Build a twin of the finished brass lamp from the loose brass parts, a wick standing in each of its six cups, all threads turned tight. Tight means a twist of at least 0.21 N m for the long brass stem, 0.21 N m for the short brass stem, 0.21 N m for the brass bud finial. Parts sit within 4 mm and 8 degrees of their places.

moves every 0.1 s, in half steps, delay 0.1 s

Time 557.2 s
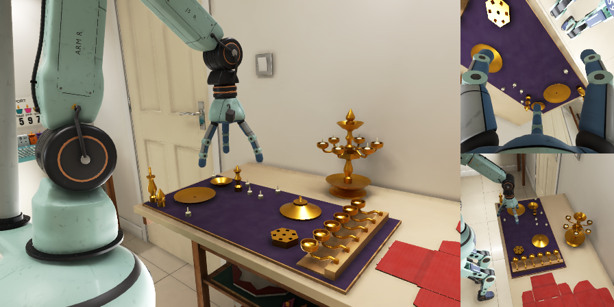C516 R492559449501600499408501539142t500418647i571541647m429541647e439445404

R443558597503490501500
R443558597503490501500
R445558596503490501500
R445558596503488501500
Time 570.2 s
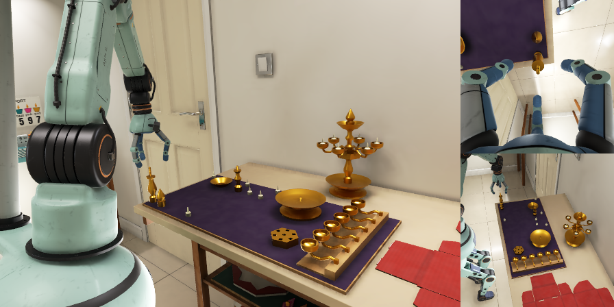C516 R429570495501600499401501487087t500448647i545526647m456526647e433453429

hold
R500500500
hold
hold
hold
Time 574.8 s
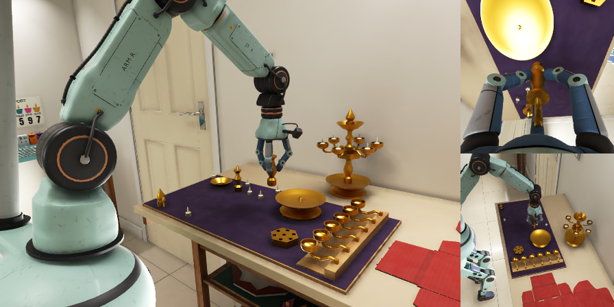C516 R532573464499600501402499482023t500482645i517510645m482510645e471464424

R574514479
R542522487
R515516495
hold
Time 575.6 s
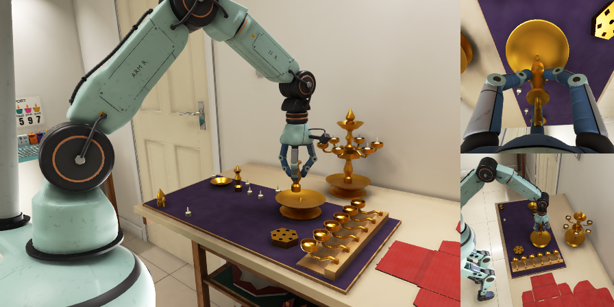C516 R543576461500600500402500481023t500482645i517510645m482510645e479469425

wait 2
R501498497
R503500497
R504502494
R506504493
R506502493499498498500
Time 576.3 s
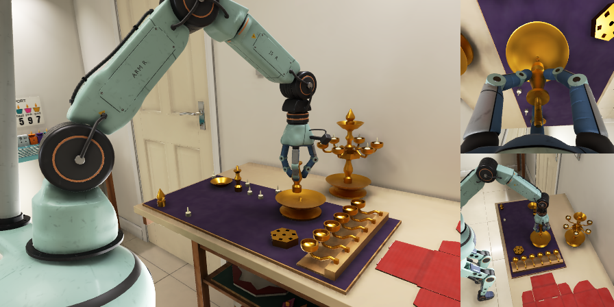C516 R544577460500600500402500481023t500482645i517510645m482510645e479470425

R506502495t500526484i468480475m533480475
R505502496
R504502494
R504502494
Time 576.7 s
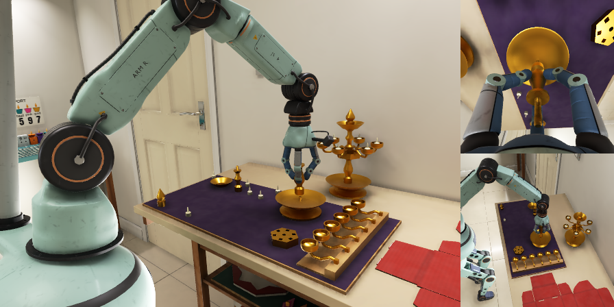C516 R545578459500600500402500481023t500482645i517510645m482510645e480470425

R503504497
R502504499
R500506500
R500508500
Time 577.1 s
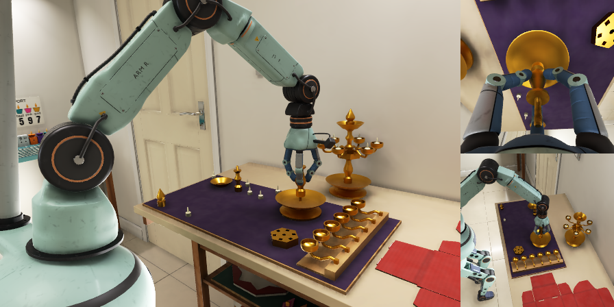C516 R546579458500600500402500481023t500482645i517510645m483510645e481471425

R498508501
R500508500
R500508500
R500506500
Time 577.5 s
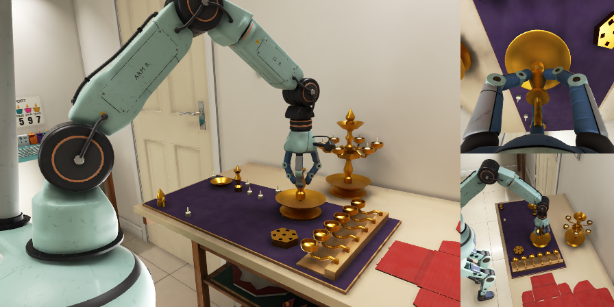C516 R546582458500600500402500481023t500482645i517510645m482510645e482472425

R500498500
hold
hold
hold
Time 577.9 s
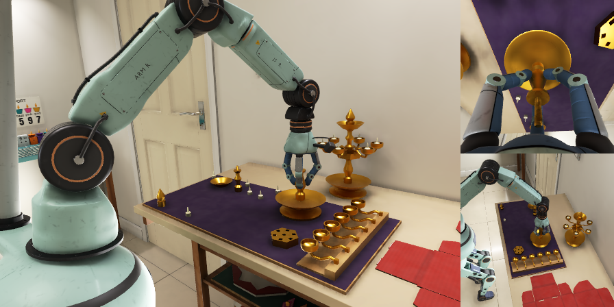C516 R545582458500600500402500481023t500482645i517510645m483510645e481472425

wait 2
R499498498500550500500
R499498498500600500500
R499498498500616500500
R500498500500618500500
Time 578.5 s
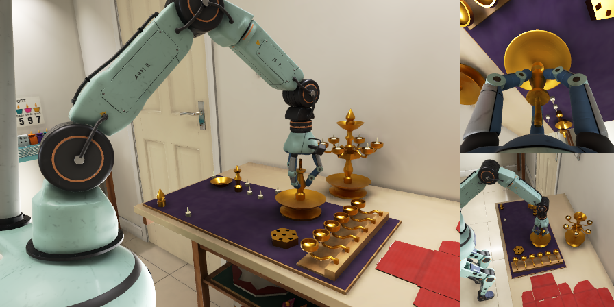C516 R545582458500600500408500539023t500482645i517510645m483510645e481472425

R500498500500616500500
R500498500500616500500
R500498500500618500500
R500498500500616500500
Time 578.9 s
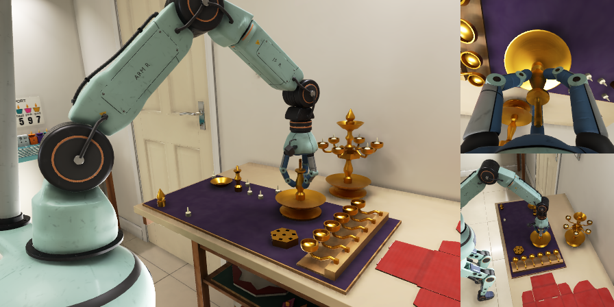C516 R545582458500600500472500596023t500482645i518510645m483510645e481472425

R500498500500616500500
R501498502500618500500
R501498502500618500500
R501498502500616500500
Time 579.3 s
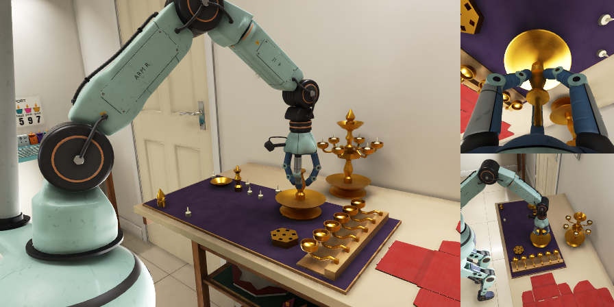C516 R545582458500600500556500583023t500481645i518509645m483510645e481472425

R503498501500620500500
R503498501500620500500
R502498499500616500500
R502498499500618500500
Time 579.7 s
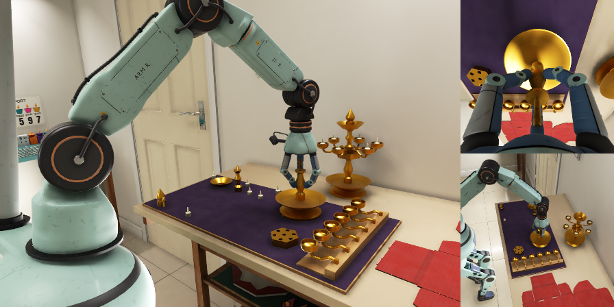C516 R545582458500600500600500507023t500481645i518509645m483510645e481472425

R503498501499618498500
R503498501499618498500
R502498499502616499500
R502498499502618499500
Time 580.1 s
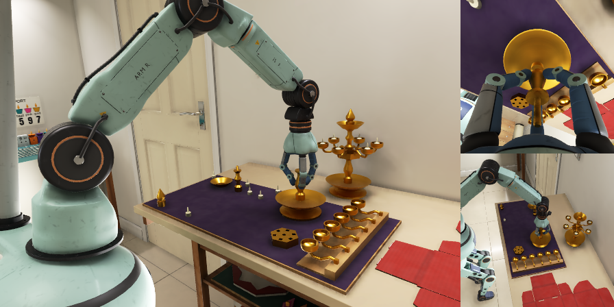C516 R545582458500600500568500427023t500481645i517509645m483510645e481472425

R502498499500618500500
R502498499500616500500
R502498499500616500500t500527484m532480475
R502498499500620500500
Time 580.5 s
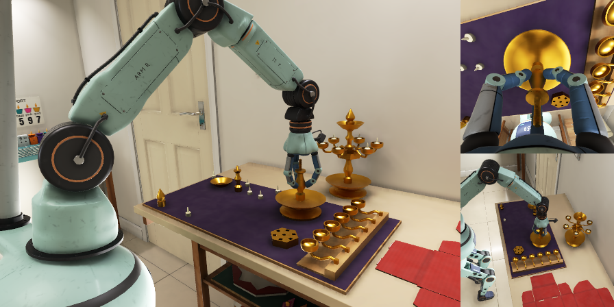C516 R545582458500600500486500401023t500481645i517509645m483510645e481472425

R502498499500618500500
R502498499500606500500
R502498499500566500500
R502498499500524500500
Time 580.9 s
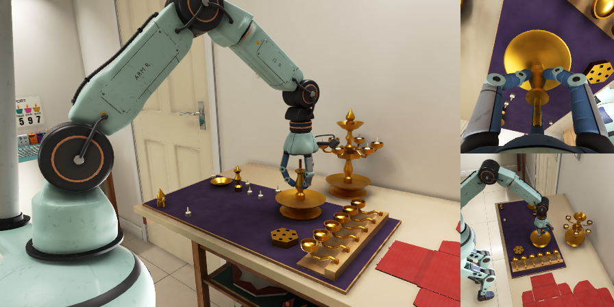C516 R545582458500600500423500436023t500481645i517509645m483510645e481472425

hold
hold
R502500499t500521489i474485483m525484483
R502500499500496500500t500507497i490494496m509494496
R502500499500490500500t500499500i501500500m499500500
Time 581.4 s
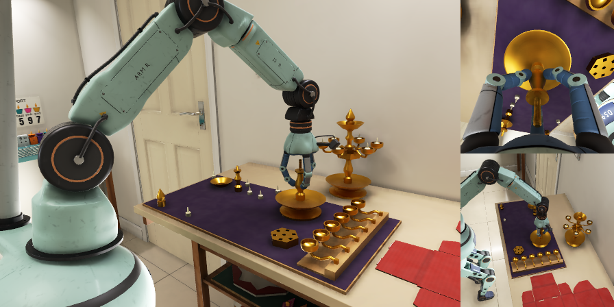C516 R545582458500600500422500437024t500481645i517510645m482510646e482472425

R500502500500478500500t500497500i503501500m498501500
R500502500500440500500t500497500i503501500m498502500
R500502500500402500500
R499500498500384500500
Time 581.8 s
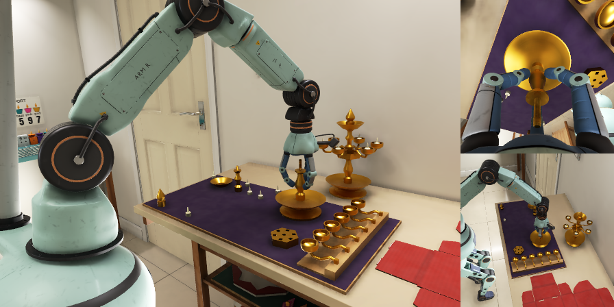C516 R546582458500600500456500410031t500477646i520511646m479512646e482472425

R499500498500384500500
R500500500500384500500t500499500i501501500
R500500500500382500500t500499500
R500500500500380500500t500499500
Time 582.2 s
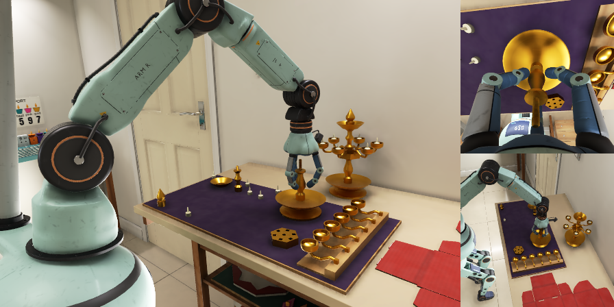C516 R545582458500600500543500410032t500476646i521512646m479512646e482472425

R500500500500382500500
R500500500500382500500t500499500i501500500
R500500500500382500500m499500500
R500500500500384500500t500499500i501501500m499501500
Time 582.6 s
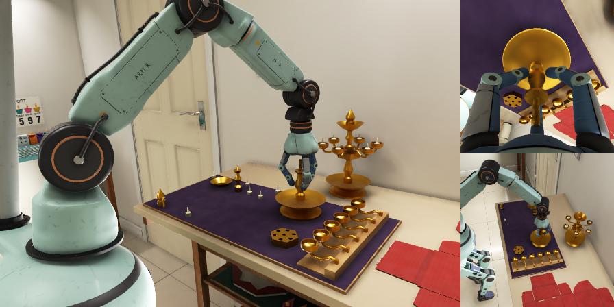C516 R545582458500600500597500477033t500475646i522512646m479512646e482472425

R500500500500384500500t500499501i501501501
R500500500500384500500t500499501
R500500500500384500500m499500501
R500500500500384500500t500499500
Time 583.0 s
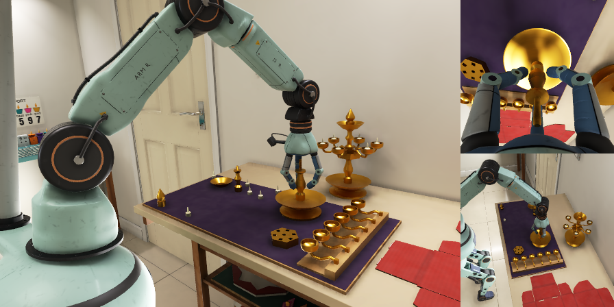C516 R545582458500600500579500562036t500474647i523513647m478513646e482472425

R500500500500384500500
R500500500500384500500
R500500500498384501500
R500500500498384501500
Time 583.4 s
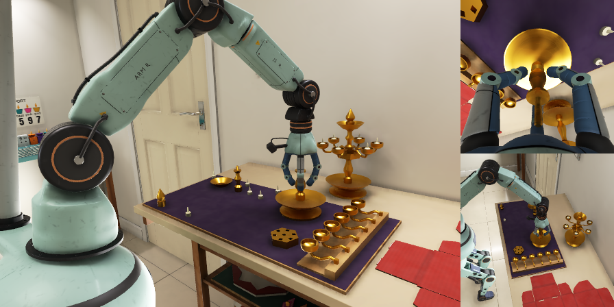C516 R545582458500600500502500600037t500473647i523513647m477513647e482472425

R500500500500384500500
R500500500500384500500
R500500500500382500500
R498500501500384500500
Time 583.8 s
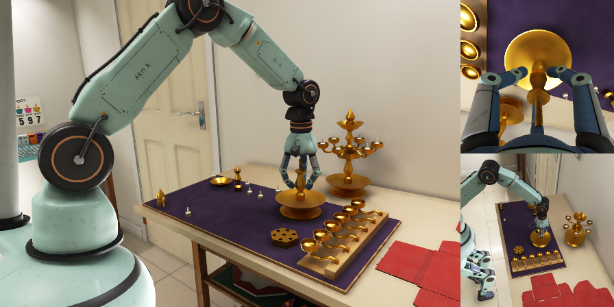C516 R545582458500600500423500564037t500473647i523513647m477513647e482472425

R500500500500384500500
R500500500500382500500
R500500500500390500500
R500500500502434499500
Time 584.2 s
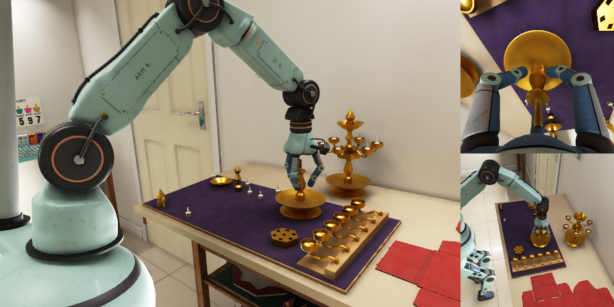C516 R545582458500600500401500483037t500473647i523513647m477513647e482472425

R500500500502476499500
hold
hold
hold
hold
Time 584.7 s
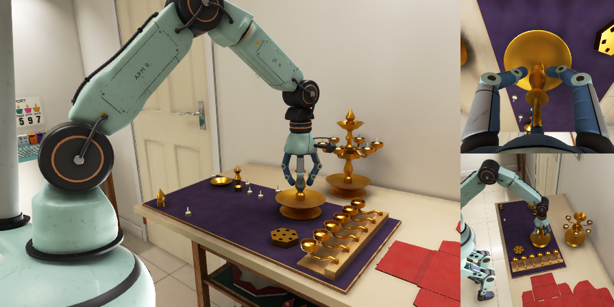C516 R545582458501600500404501473037t500473647i523513647m477513647e481472425

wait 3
R500500500500502500500t500505500i495497500m505497500
R500500500500504500500
R500500500500508500500t500505500i495497500m505497500
R500500500500520500500t500505500i495497500m502500500
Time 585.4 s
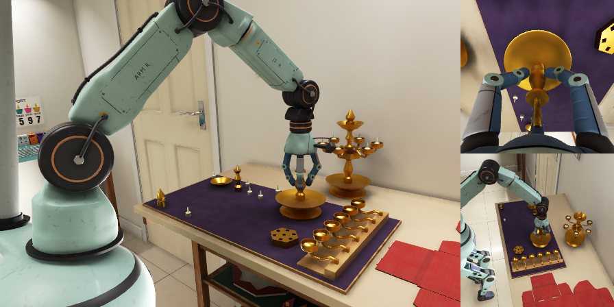C516 R545582458501600500403501476028t500478647i519511647m480511647e481472425

R501500502500558500500t500505500i499500499m501500499
R501500502500598500500t500505498i491496496m509494496
R500502500500612500500t500516491i476488486m523485486
R500502500500618500500t500525484i464482474m534479475
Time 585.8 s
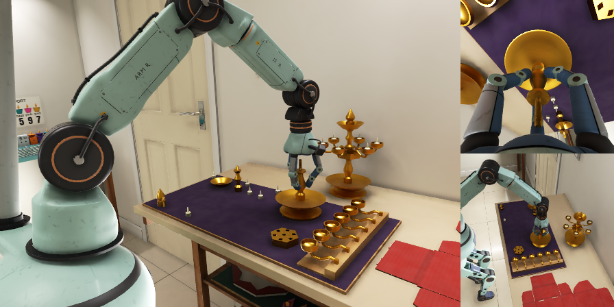C516 R545582458501600500408501539024t500481646i519509647m482511647e481472425

R500500500500616500500t500528482i462481470m536478471
R501498502500618500500t500527483
R501498502500618500500
R501498502500618500500m534479472
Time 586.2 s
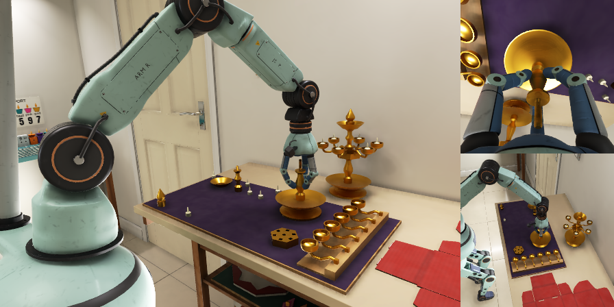C516 R545583458501600500473501596023t500482646i518508646m483510646e482472425

R501498502500616500500i462483471
R501498502500616500500
R503498501500618500500
R503498501502618499500
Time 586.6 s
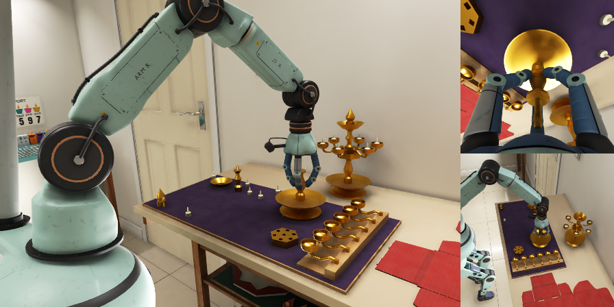C516 R545583458500600499557501582023t500482646i518508646m483510646e482472425

R503498501502616499500
R503498501500616500500
R503498501500616500500
R504498500500620500500i461484471m534479472
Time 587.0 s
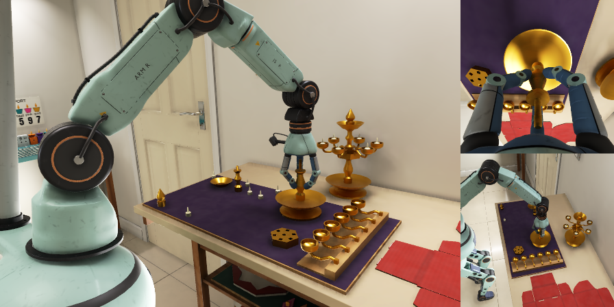C516 R545583458500600500600500507023t500481646i518508646m483510646e482472425

R504498500500618500500
R504498500500616500500
R504498498499618498500
R502498499499618498500
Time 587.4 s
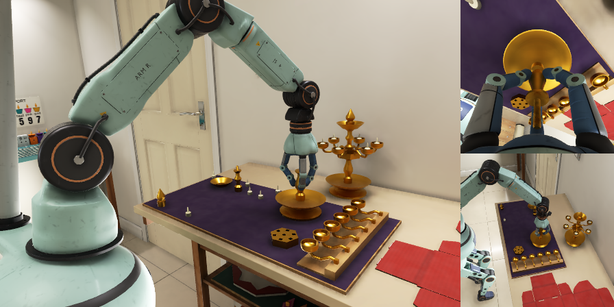C516 R545583459500600500568500427023t500481646i517509646m482509646e482472425

R502498499502618499500
R502498499502616499500
R502498499500618500500
R502498499500618500500
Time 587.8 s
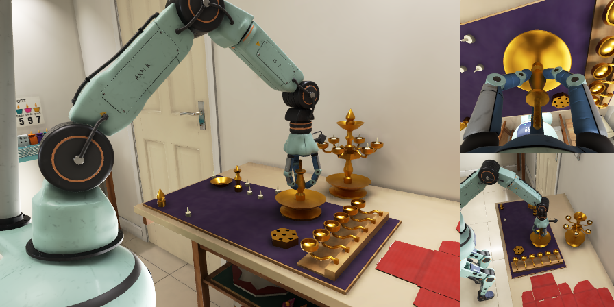C516 R545583459500600500485500401023t500481645i517509646m482509646e482472425

R501498497500616500500
R499498498500610500500
R500498500500566500500
R500498500499522498500
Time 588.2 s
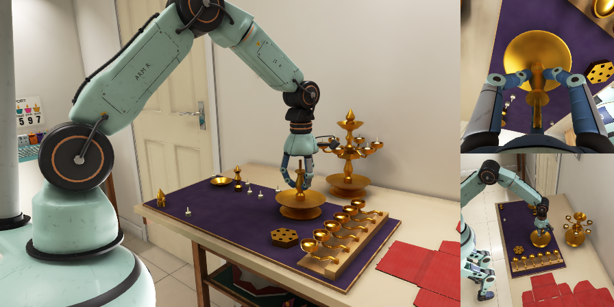C516 R546583458500600500423500436023t500482645i517509646m482509646e482472425

hold
R500498500500500500500
Ri463483471m536481472
Rt500521488i471486480m529485481
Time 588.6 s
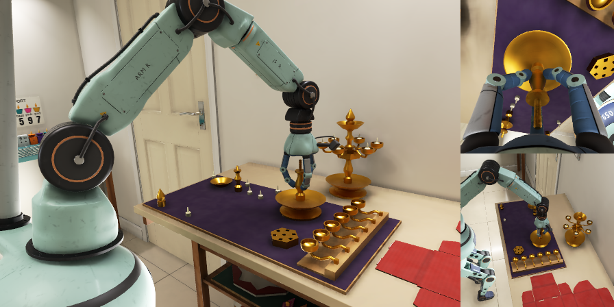C516 R546583458500600500422500438023t500482645i517510646m482509646e482472425

R500498500500498500500t500507497i489495495m511494495
R500498500500496500500t500499500i501500500m499500500
R500498500500490500500t500497500i502501500m498501500
R500500500500478500500t500495500i504502500m497502500
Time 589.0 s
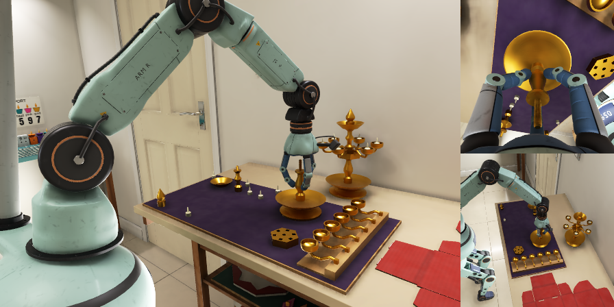C516 R546583458500600500424500435028t500479646i519511647m479510647e482472425

R500500500500442500500
R500500500500404500500t500499500
R500500500500386500500t500499500i502501500m499501500
R500500500500384500500t500499501m499501500
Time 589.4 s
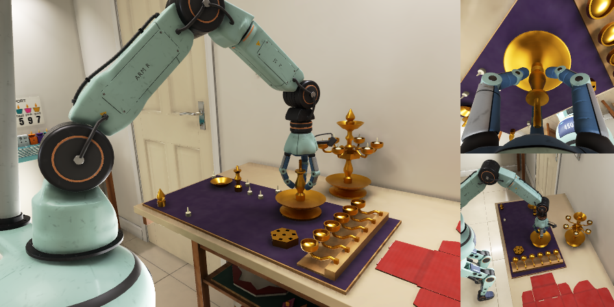C516 R546583458500600500478500402033t500476646i522512647m478512647e482472425

R500500500500384500500t500498501i501501500
R500500500500384500500m500501500
R499500498500384500500t500499500
R499500498500384500500
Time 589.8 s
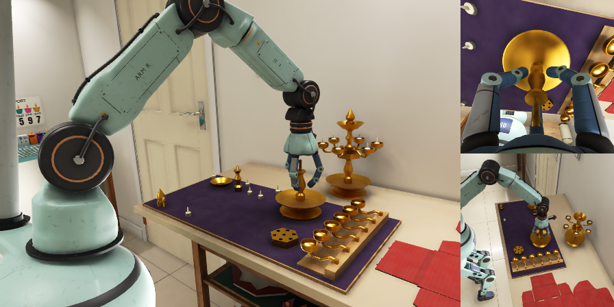C516 R545583458500600500562500422036t500474647i523513647m477513647e482472425

R500500500500384500500
R501500502500382500500
R500500500500382500500
R500500500500382500500
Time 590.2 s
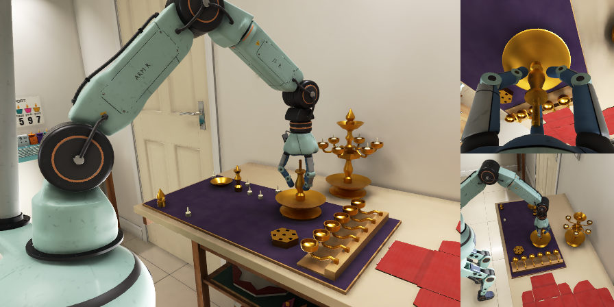C516 R545582458501600500600499499036t500474647i523513647m477513647e482472425

R500500500500382500500
R500500500500382500500
R500500500498384501500
R500500500498382501500
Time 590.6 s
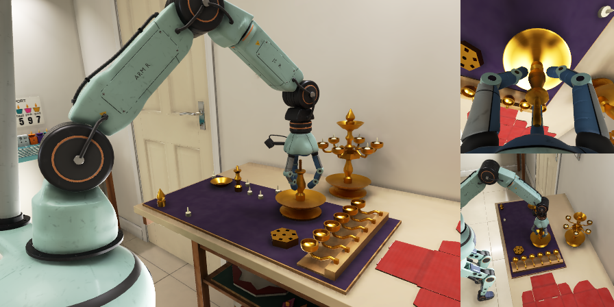C516 R545582458501600500563500578036t500474647i523513647m477513647e482472425

R500502500500384500500
R500500500500382500500
R500500500500384500500
R500500500500384500500
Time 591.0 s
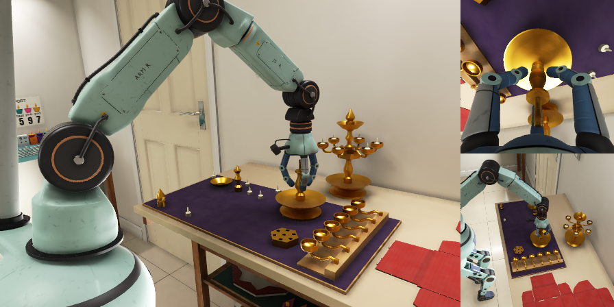C516 R545583458500600500480500598036t500474647i523513647m477513647e482472425

R500500500500382500500
R500500500500382500500
R500500500500382500500
R500500500499382498500
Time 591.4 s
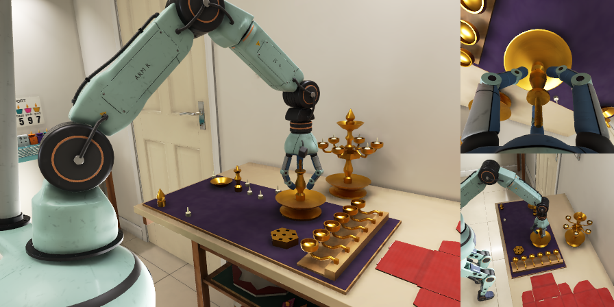C516 R545583458500600500411500545036t500474647i523513647m477513647e482472425

R500500500499384498500
R500500500500390500500
R500500500500430500500
hold
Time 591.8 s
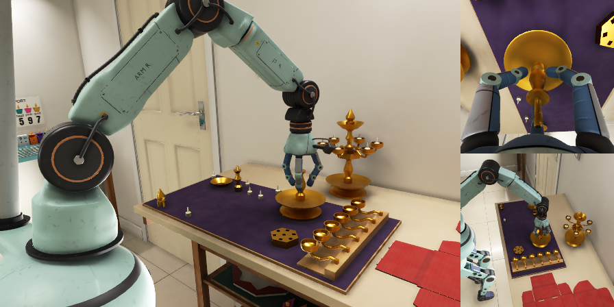C516 R546583458501600500404501473036t500474647i523513647m477513647e482472425

R500500500500498500500
hold
R500500500t500505500i495497500m505497500
R500500500500502500500
R500500500500504500500t500505500m505497500
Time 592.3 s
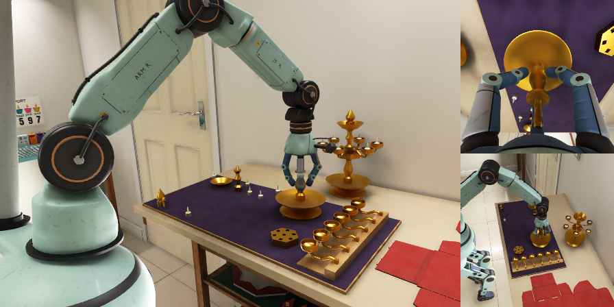C516 R546583458501600500404501473029t500478647i520511647m480511647e482472425

R500500500500508500500t500505500i495497500m501500500
R500500500500520500500t500505500i499500499
R500500500500560500500t500505498i491495496m509494496
R500500500500598500500t500515492i478488487m523486487
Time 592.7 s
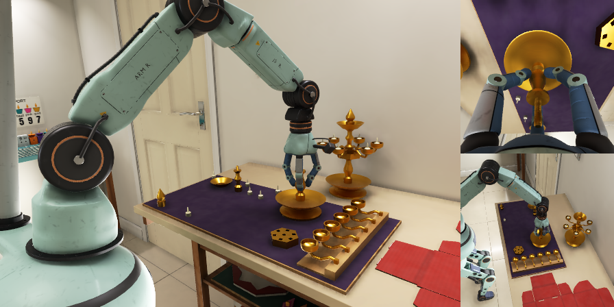C516 R546583458501600500400501496026t500481647i519510647m481512647e482472425

R500500500500612500500t500522487i470484480m530481479
R500500500500616500500t500524485i467483476m532481476
R500500500500618500500t500526483i464482473m534479473
R500498500500618500500t500527483i463482472m535479472
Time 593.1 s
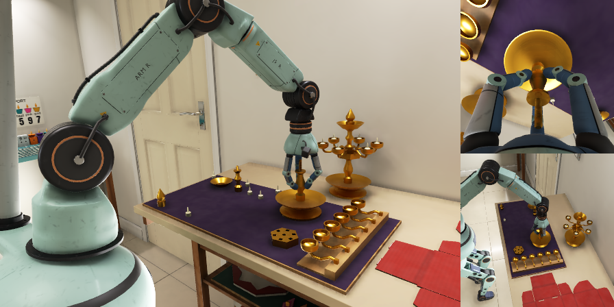C516 R545583458501600500433501574023t500482645i518509646m483510646e482472425

R501498502500618500500
R501498502500616500500
R501498502500618500500
R501498502500618500500
